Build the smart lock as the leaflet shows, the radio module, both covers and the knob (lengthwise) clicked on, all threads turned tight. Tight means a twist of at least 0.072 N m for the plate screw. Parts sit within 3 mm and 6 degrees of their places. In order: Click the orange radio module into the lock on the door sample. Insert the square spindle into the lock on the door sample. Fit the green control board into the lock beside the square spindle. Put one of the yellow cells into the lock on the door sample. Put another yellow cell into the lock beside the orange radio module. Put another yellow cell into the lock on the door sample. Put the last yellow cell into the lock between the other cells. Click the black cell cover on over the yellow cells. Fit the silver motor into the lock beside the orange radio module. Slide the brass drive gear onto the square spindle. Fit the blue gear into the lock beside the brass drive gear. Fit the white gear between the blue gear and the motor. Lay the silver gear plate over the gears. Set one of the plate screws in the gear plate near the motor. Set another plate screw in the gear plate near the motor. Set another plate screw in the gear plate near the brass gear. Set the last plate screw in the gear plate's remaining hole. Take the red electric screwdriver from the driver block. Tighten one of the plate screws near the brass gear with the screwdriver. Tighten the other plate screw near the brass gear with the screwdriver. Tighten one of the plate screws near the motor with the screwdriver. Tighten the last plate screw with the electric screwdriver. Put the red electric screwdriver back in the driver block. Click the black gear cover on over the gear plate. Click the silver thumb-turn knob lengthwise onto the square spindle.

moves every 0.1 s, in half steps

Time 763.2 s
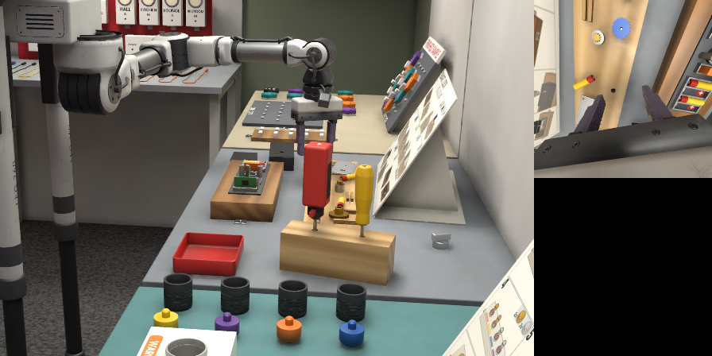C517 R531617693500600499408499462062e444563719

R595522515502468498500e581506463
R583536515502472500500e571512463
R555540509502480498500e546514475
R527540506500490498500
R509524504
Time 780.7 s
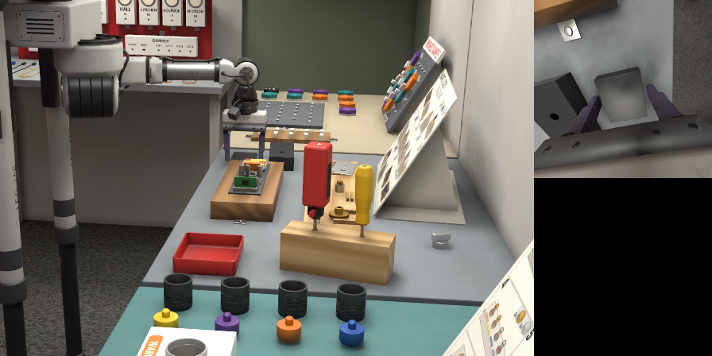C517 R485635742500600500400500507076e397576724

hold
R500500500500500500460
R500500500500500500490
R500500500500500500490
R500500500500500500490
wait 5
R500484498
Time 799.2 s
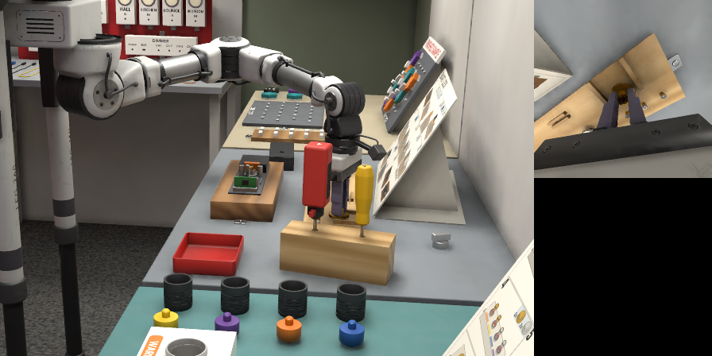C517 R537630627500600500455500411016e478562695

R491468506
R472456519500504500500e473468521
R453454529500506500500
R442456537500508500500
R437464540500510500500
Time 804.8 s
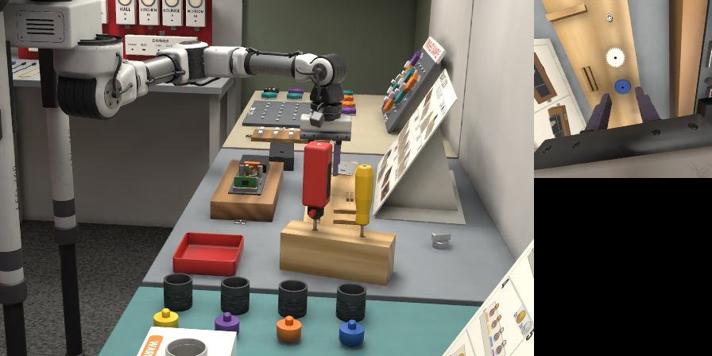C517 R531622669499600500400499507040e454567715

R502528500
R500510500
hold
hold
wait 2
R498510500
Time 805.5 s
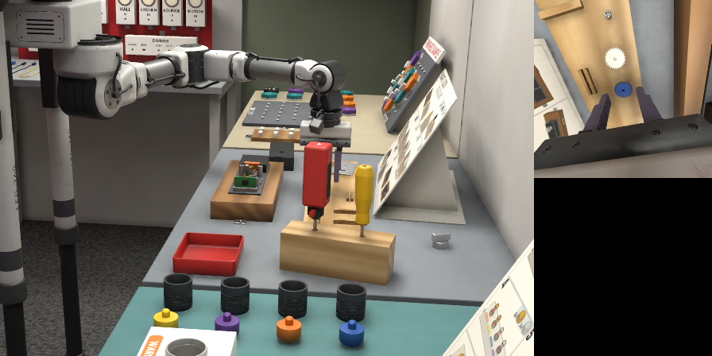C517 R532626669500600500400500508043e454569715

R498520498
R498524498
R500522498
R500514500
hold
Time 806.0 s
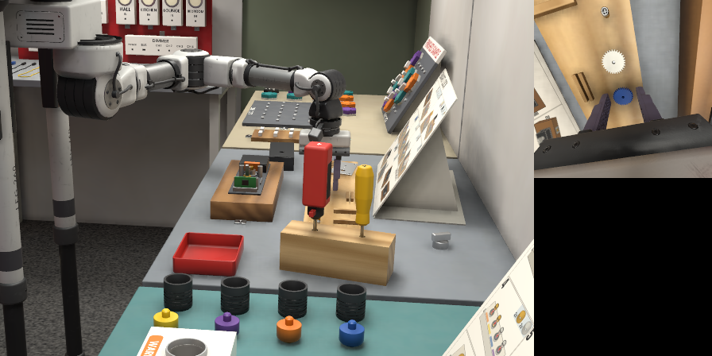C517 R531631669500600500400500508043e454572715

hold
R500500500500500500460
R500500500500500500460
R500500500500500500460
R500500500500500500466
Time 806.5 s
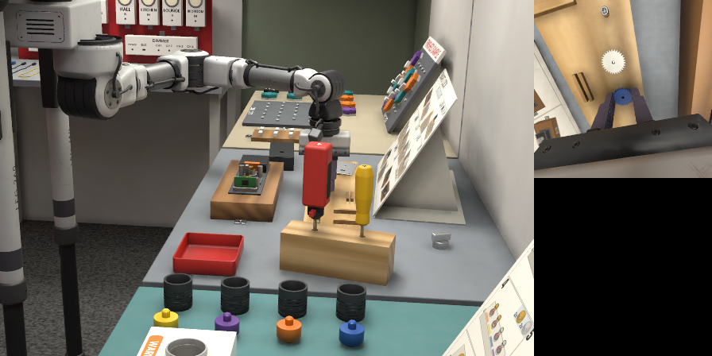C517 R531631669500600500400500508028e454572715

hold
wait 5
R500482500
R496464499
R476452497e484470507
R454452495
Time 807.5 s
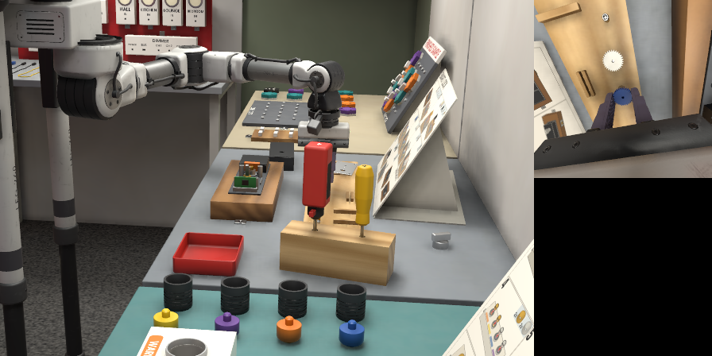C517 R529625668500600500400500508028e452569716

R434458493
R426468491
R420476490e445484520
R418480490
R422482491
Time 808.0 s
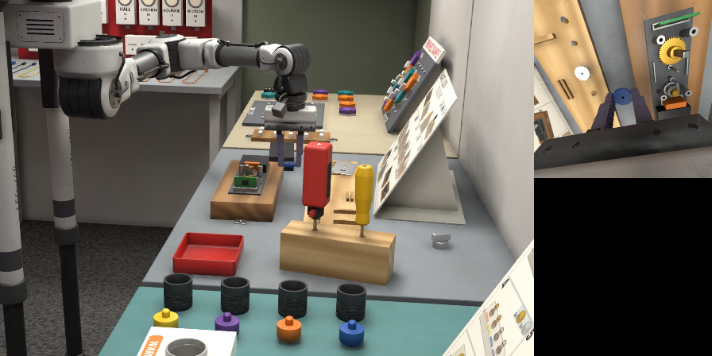C517 R510616666501600501400501508028e438564721

R426484491
R428488492e447492512
R432494493e449494510
R446504493e460504508
R464514495e475510505
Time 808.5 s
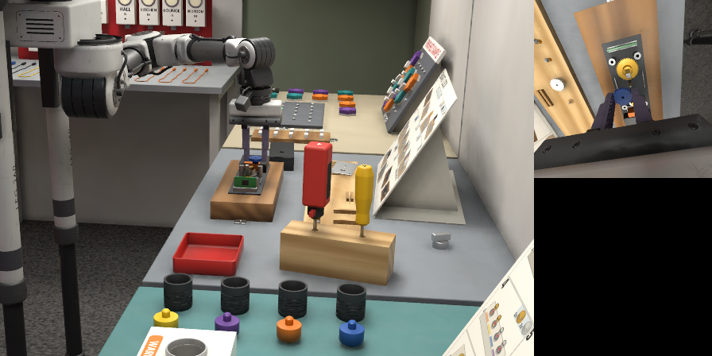C517 R492614664501600501400501508028e425564724

R482512498e485506503
R494504499e494498501
hold
hold
R500504500498500500500
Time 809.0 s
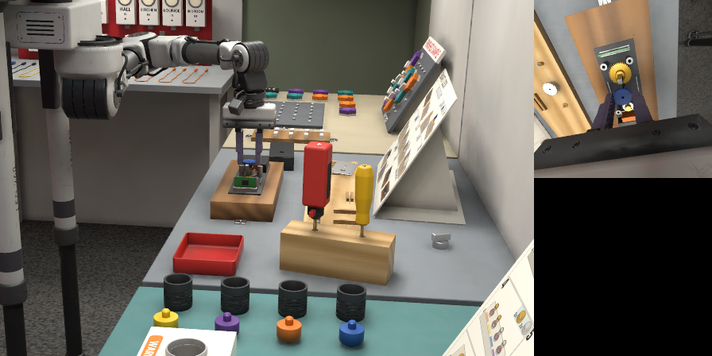C517 R490616664500600501400500508028e423564724

R498508500
R498508500
R500508500
R500506500
hold
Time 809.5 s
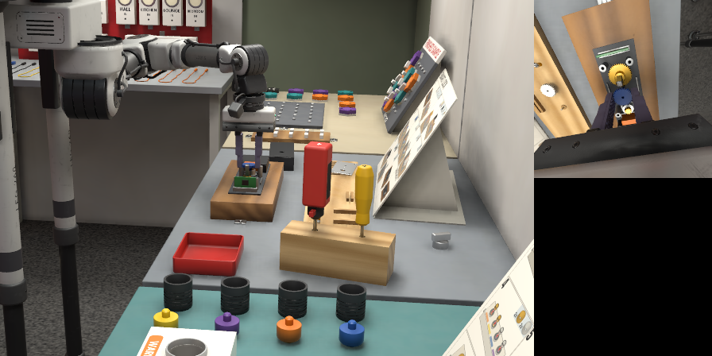C517 R489618664500600500400500508028e423565725

hold
R500510500
R500522500
R500526500
R500524500
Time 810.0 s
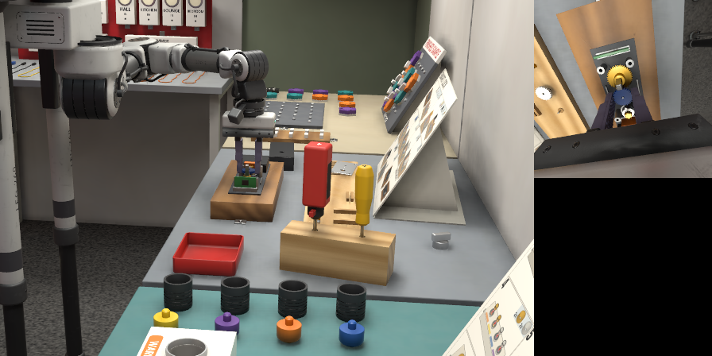C517 R489621664500600500400500508028e423567725

R500518500
R500510500
R500504500
hold
hold
R500502500500500502510
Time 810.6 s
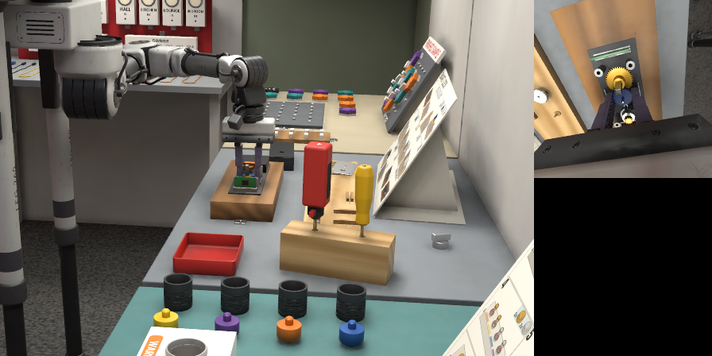C517 R489624664500600500400500508028e423569725

R500502500500500502508
hold
hold
R500492500
R500478500
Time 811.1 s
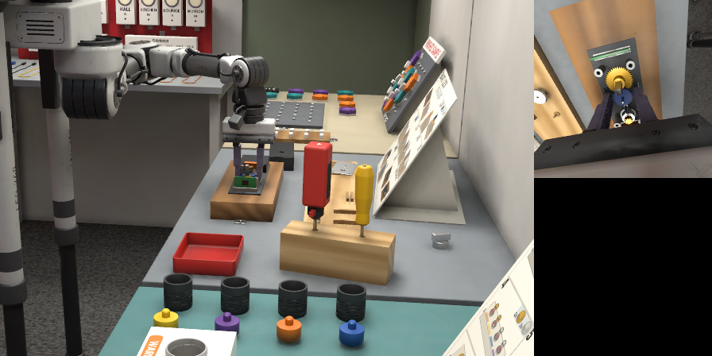C517 R489623664500600500400500508036e423569725

R509456498
R521432496e522460494
R547428491e547456489
R579442483500500500503e577464481
R604464478500500500505e598472471
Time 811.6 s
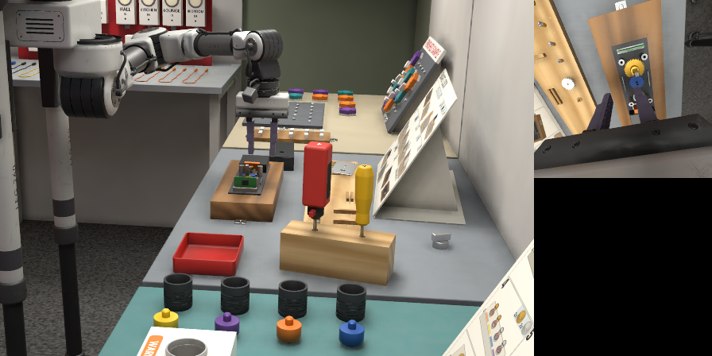C517 R499608662500600500400500508036e433560722

R615486476e603486464
R613512476500500498507e598500460
R606538478e587512460
R587562485502500498500
R557580491
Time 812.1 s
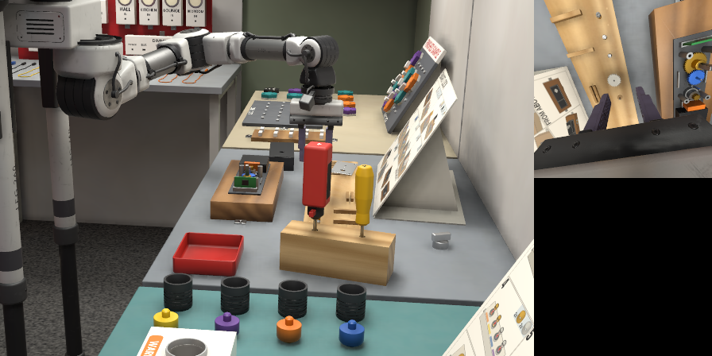C517 R527613656499600500400499508043e457561712

R529578496
R511558498
R502534500
R498516500
hold
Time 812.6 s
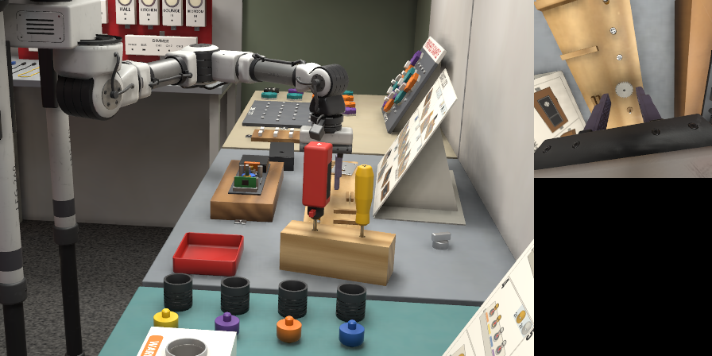C517 R531626655500600500400500508043e460568711

R500500500
hold
R500504500
R496514499
R496522499e498504502
R498524500
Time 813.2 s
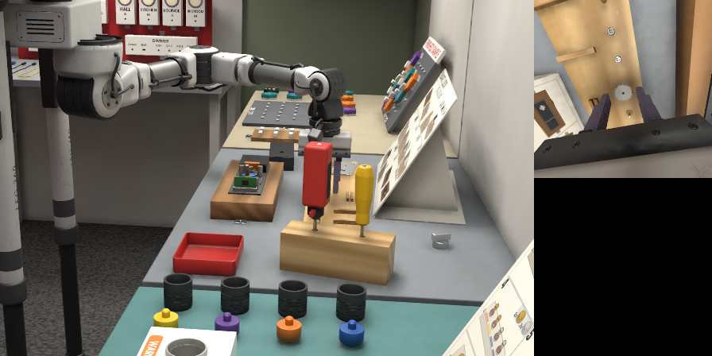C517 R530629655500600500400500508043e460569711

R500516500
R500508500
R500502500
hold
R500500500500500500460
R500500500500500500460
R500500500500500500460
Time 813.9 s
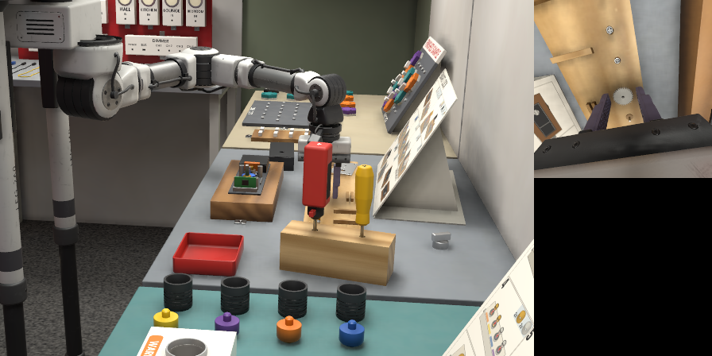C517 R530631655500600500400500508043e460570711

hold
R500500500500500500464
hold
hold
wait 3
R500482500
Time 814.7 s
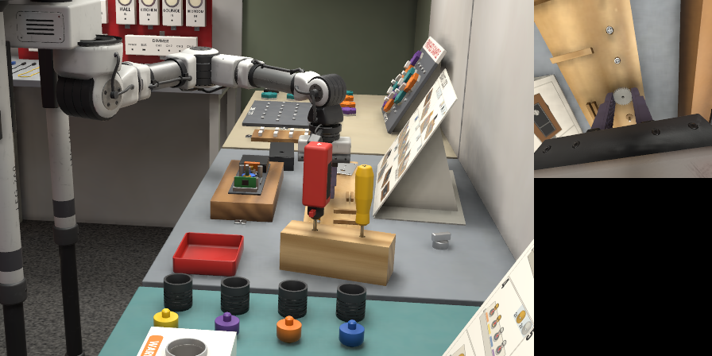C517 R530631655500600500400500508028e460570711

R496464501
R476454507
R456452516
R438458522e443474529
R428466524e434480532
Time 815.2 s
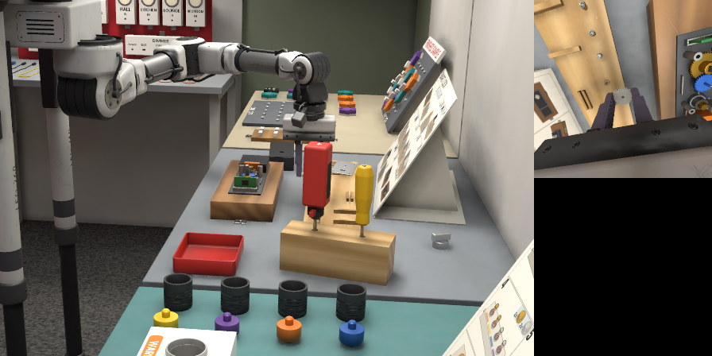C517 R520619659501600501400500508028e452565715

R424474525e429484531
R423480527e425488528
R425482528
R430484525
R432490523
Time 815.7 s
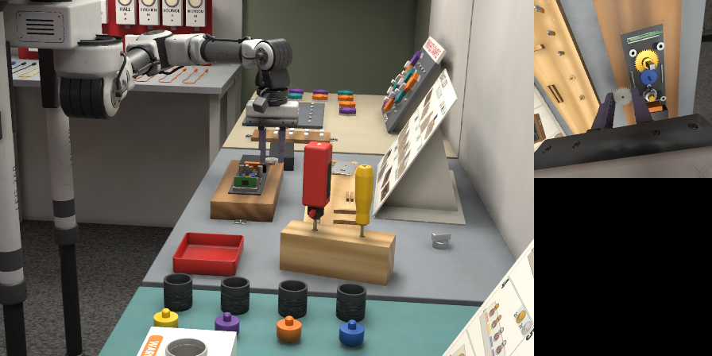C517 R500614666500600501400500508028e433562722

R434494524
R447504518e441504511
R465512513e458502506
R482512507
hold
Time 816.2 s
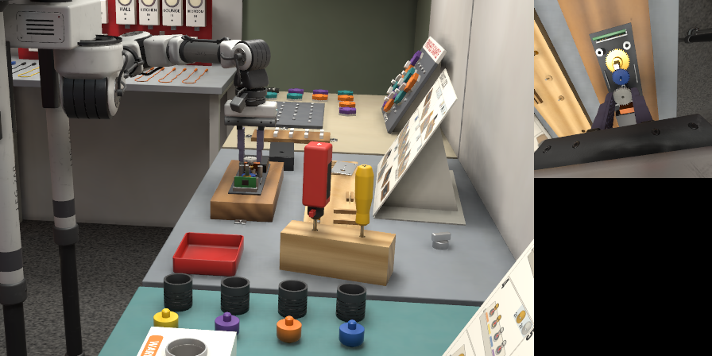C517 R490616669500600500400500508028e419564725

hold
hold
R498504500
R498508498
R498510498
R500508500
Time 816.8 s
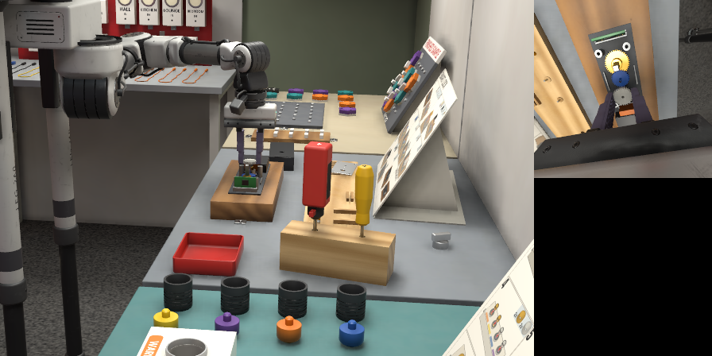C517 R490617669500600501400500508028e419564725

hold
R500502500
hold
hold
R500506500
R500514500
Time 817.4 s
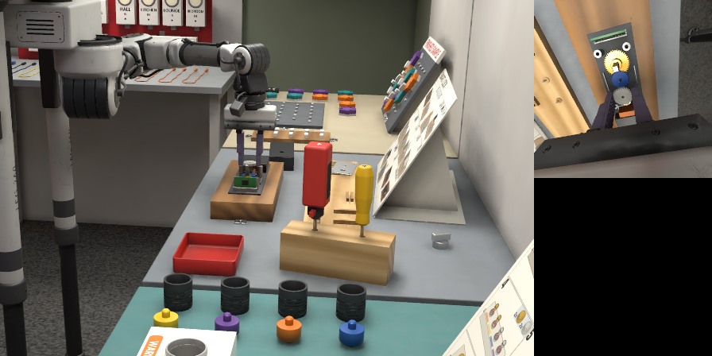C517 R490618669500600500400500508028e419565725

R500518500
R500518500
R500514500
R500508500
hold
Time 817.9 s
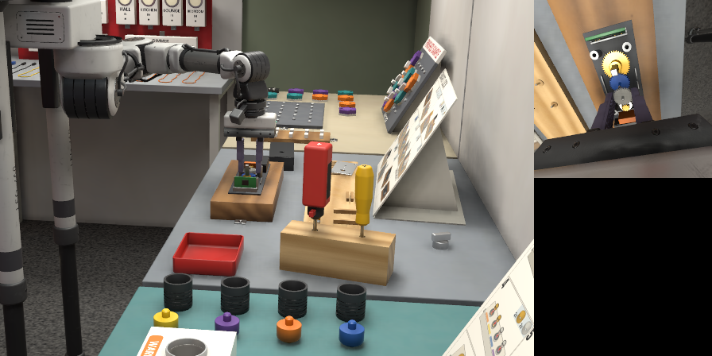C517 R490622669500600500400500508028e419567725

hold
R500502500500500500510
R500502500500500500508
hold
hold
R500496500
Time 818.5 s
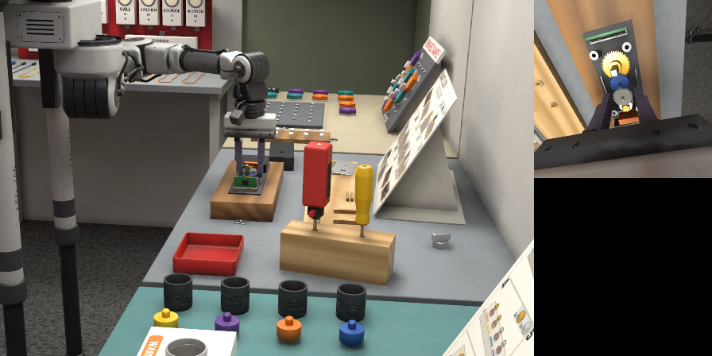C517 R490622669500600500400500508036e419567725

R500482502
R507470505500500500504
R528464524
R549466542500504500508e517482497
R562480557500506500500e523490496
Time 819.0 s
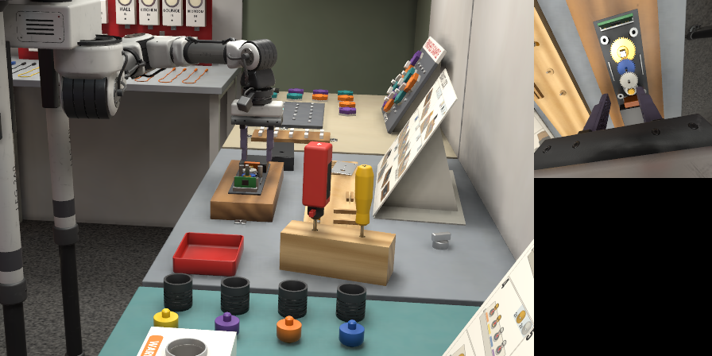C517 R494616672500600500400500508044e421564725

R569494563500506500505e529496496
R574506568500504500500
R580510571502506500505
R587512577502506500500
R592514582500506498505e556504487
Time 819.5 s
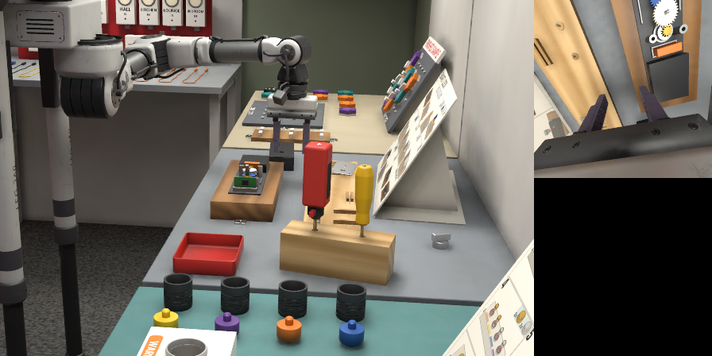C517 R516616692499600500401499515054e432565723

R592514582500506498500
R588512579502506498505
R581516573502506498500
R576522568502506498503
R569530563502506498500e565508472
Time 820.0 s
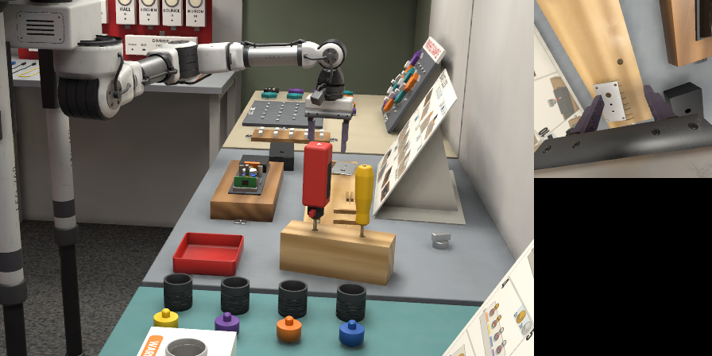C517 R539620712500600499402500520067e449568717

R560538555502506498500
R542540537
R521536516
R507522505
R502508502
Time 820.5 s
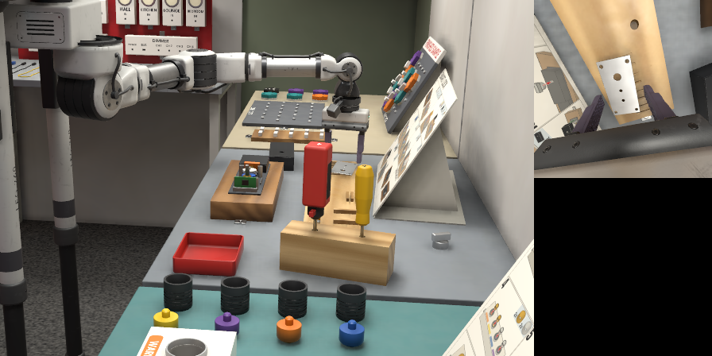C517 R548628720500600500403500523067e458571713

R500502500500500500500
hold
hold
R503508496501502506500
R504516493500502510500
R504522493500502508500
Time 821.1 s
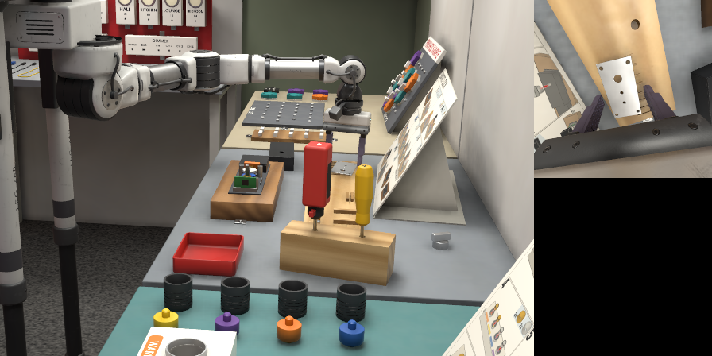C517 R548630719496600500403496523067e461572711

R503522496499500504500
R500512498500500502500
R500504500
R500502500500500500460
R500502500500500500460
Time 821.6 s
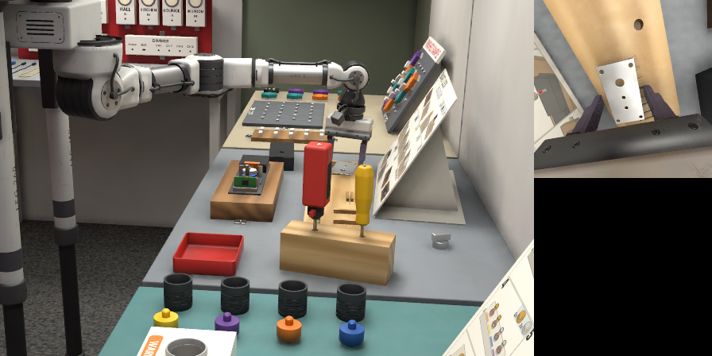C517 R549633719495600500403495524067e462574710

R500502500500500500460
hold
R498502502502500502460
R498502502500500502490
R500502500500500500490
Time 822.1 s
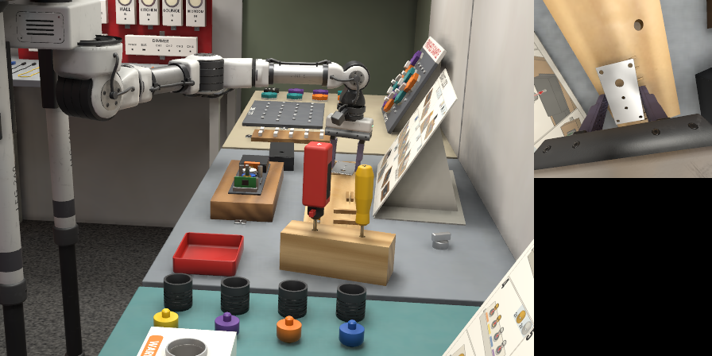C517 R549633719494600500403495524053e462574710

R500502500500500500490
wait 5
R498486500
R495472495
R479458482500498500500
R462456464500496498500e458472526
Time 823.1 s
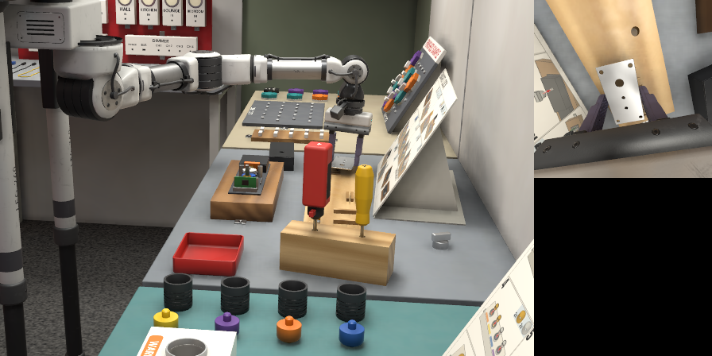C517 R548629718494600500403494524053e460571711

R452462454e451476529
R447470451500496500500e448480526
R446476446498496500500
R444478444498496500500
R435474436498494498500
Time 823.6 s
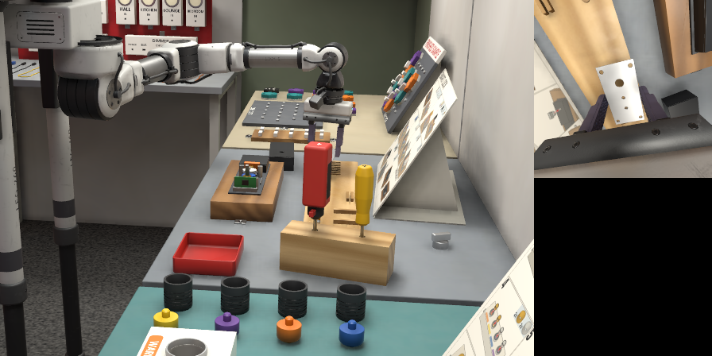C517 R533620704496600501402496520053e446567718

R425472428498494498500e441484521
R418470420498494498500
R415470418498492500500
R416470418498492500500
R418470420498494500500e458480508
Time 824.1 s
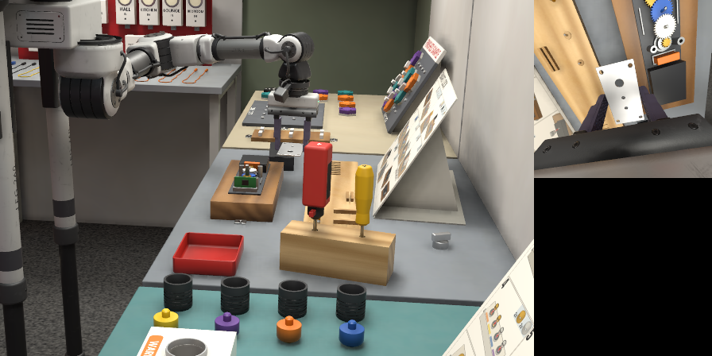C517 R511612684498600500401498513053e432564723

R423474425498494500500
R428480431498494500500
R434494434498496500500
R438506441500496498500e481496502
R457520459e487498502
